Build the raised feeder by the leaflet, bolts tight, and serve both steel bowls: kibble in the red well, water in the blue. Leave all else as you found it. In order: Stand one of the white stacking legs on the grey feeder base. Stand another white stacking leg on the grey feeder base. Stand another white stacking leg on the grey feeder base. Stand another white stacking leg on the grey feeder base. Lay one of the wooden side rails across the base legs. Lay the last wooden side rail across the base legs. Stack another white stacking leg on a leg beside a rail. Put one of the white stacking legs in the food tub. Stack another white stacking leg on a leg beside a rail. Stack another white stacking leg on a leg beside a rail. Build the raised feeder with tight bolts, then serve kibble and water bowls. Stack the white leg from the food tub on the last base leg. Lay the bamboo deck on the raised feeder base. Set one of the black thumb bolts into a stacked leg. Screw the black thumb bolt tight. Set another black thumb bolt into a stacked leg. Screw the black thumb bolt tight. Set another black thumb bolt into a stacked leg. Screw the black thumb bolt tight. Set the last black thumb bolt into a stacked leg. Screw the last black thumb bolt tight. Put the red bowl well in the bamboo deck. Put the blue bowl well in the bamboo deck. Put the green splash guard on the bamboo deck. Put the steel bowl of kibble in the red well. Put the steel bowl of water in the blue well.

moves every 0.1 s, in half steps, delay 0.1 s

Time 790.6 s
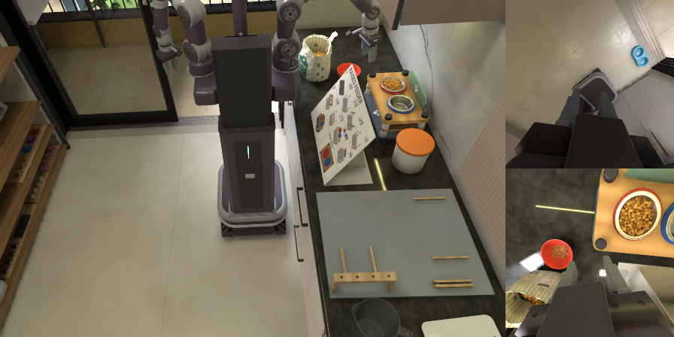C550 R618765633512599504534499406050e554668627 L388801666500600500575500567036e407679647

R485492531501488503500
hold
R499500502
hold
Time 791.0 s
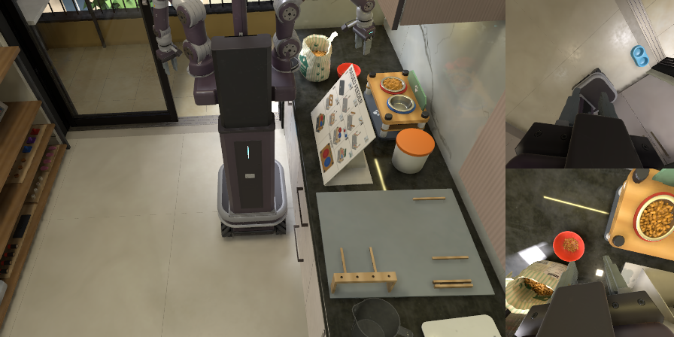C550 R614763641511599505543500410050e551667629 L388801666500600500575500567036e407679647

hold
hold
hold
hold
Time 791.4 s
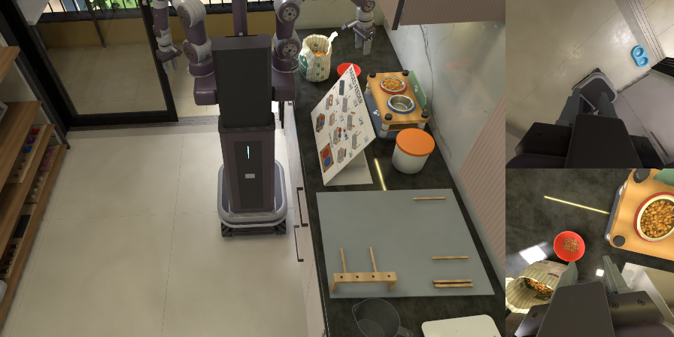C550 R614763641511599505543500410050e551667628 L388801666500600500575500567036e407679647

hold
R498500499
hold
hold
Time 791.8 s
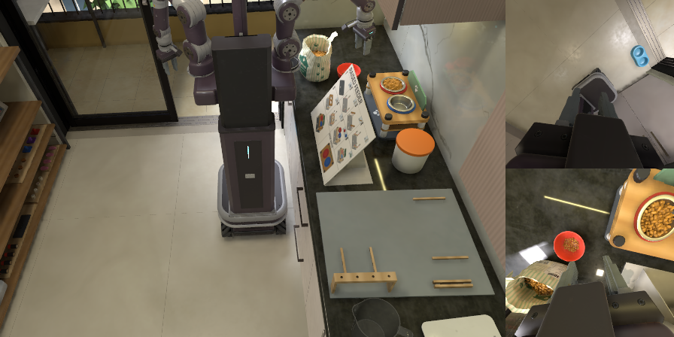C550 R614763641511599505543500410050e551667628 L388801666500600500575500567036e407679647

hold
hold
hold
hold
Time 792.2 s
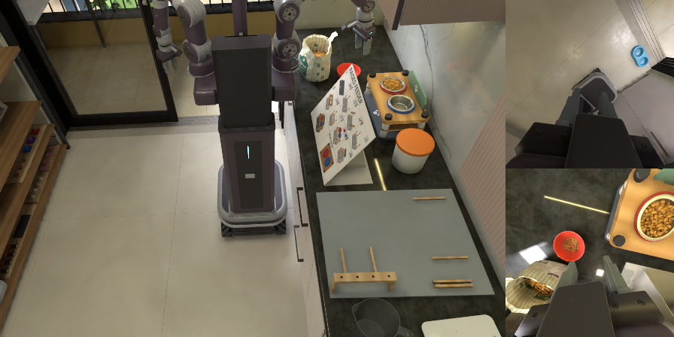C550 R614763641511599505543500410050e551667628 L388801666500600500575500567036e407679647

hold
hold
hold
hold
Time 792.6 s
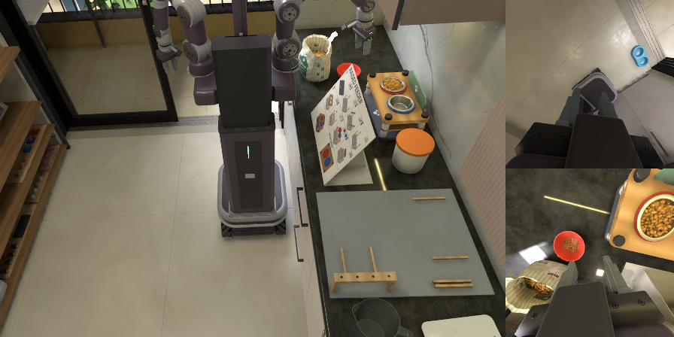C550 R614763641511599505543500410050e551667628 L388801666500600500575500567036e407679647

hold
hold
hold
hold
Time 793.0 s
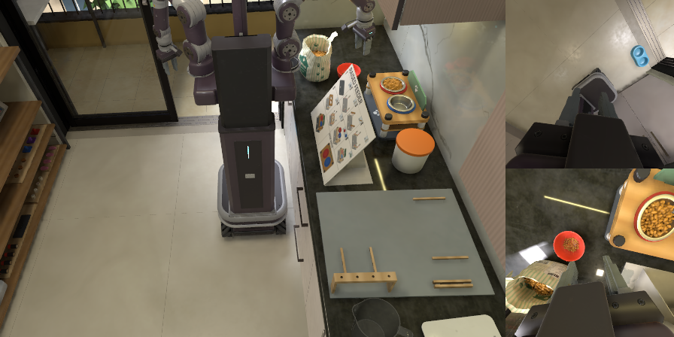C550 R614763641511599505543500410050e551667628 L388801666500600500575500567036e407679647

done
